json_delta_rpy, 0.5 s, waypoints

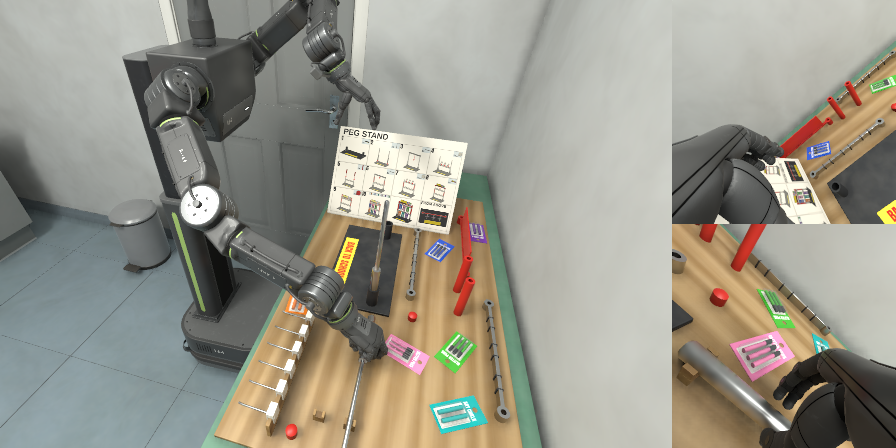R 611 -500 45, 0 0 -100, 100 -4 0, 27, tips 13 21 104, 20 60 105, 6 60 105, -9 34 55, -18 33 49. L 494 -81 386, 0 0 -100, -100 0 0, 81, tips 13 10 103, 18 -89 104, 3 -90 105, -11 -90 102, -24 -88 86. Base. Camera 615 -930 706, -15 78 -60, 98 21 4

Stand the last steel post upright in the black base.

{"right": {"position": {"x": 0.5, "y": -0.5, "z": -9.3}, "rotation": {"roll": -0.1, "pitch": 0.0, "yaw": 0.0}, "grip": 0.37, "thumb": {"thumb_x": -0.2, "thumb_y": -0.8, "thumb_z": 1.0}, "index": {"index_x": 0.4, "index_y": -0.3, "index_z": 0.5}, "middle": {"middle_x": 0.0, "middle_y": 0.8, "middle_z": 0.1}, "ring": {"ring_x": 0.0, "ring_y": 0.1, "ring_z": 1.1}, "little": {"little_x": 0.0, "little_y": 0.0, "little_z": 0.7}}, "left": {"position": {"x": -0.3, "y": -0.1, "z": 0.1}, "rotation": {"roll": -0.1, "pitch": 0.0, "yaw": 0.0}}}
